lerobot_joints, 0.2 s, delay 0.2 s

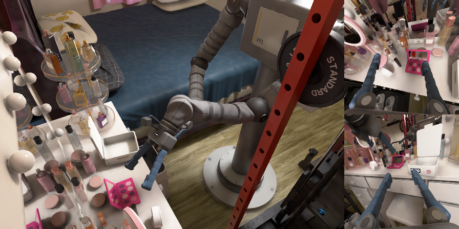R joints 21 20 -54 92 -53 -40 -78, 643 -23 41, 96 28 0, 28 -96 0, 61. L joints 43 -13 -10 69 -11 -74 24, 817 128 135, 82 23 -53, 0 -92 -40, 124. Camera 946 525 787, -40 -60 -69, -83 56 -1
{"right_j1.pos": 20.8, "right_j2.pos": 19.7, "right_j3.pos": -54.3, "right_j4.pos": 91.9, "right_j5.pos": -52.6, "right_j6.pos": -40.2, "right_j7.pos": -78.1, "right_grip.pos": 49, "left_j1.pos": 43.4, "left_j2.pos": -13.0, "left_j3.pos": -9.8, "left_j4.pos": 68.5, "left_j5.pos": -11.4, "left_j6.pos": -73.9, "left_j7.pos": 24.2, "left_grip.pos": 100}

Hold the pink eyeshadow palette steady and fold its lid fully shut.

{"right_j1.pos": 20.8, "right_j2.pos": 19.7, "right_j3.pos": -54.3, "right_j4.pos": 91.9, "right_j5.pos": -52.6, "right_j6.pos": -40.3, "right_j7.pos": -78.0, "right_grip.pos": 49, "left_j1.pos": 44.0, "left_j2.pos": -12.9, "left_j3.pos": 1.1, "left_j4.pos": 62.9, "left_j5.pos": 11.6, "left_j6.pos": -72.7, "left_j7.pos": 15.3, "left_grip.pos": 100}
